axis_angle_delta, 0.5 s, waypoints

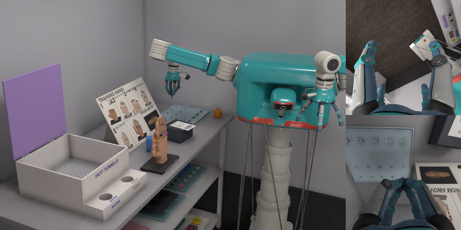R -157 -597 178, 1 -5 -100, 58 -81 4, 2, tips 0 -8 123, 7 0 123, 0 7 123, -7 0 123. L 488 148 348, 0 0 -100, 0 -100 0, 126, tips 0 73 123, 73 0 123, 0 -73 123, -73 0 123. Base. Camera 2011 64 921, -89 -27 -36, -29 96 0

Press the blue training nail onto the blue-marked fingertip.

right position: 10.9 -3.4 4.9; rotation: -0.93 0.05 0.36 2.3; gripper: 0.0; thumb: 0.0 0.6 -0.3; index: -1.1 0.0 -0.6; middle: 0.0 -1.0 -0.6; ring: 1.1 0.0 -0.6
left position: 0.0 0.0 0.0
base: 0.0 0.0 0.0
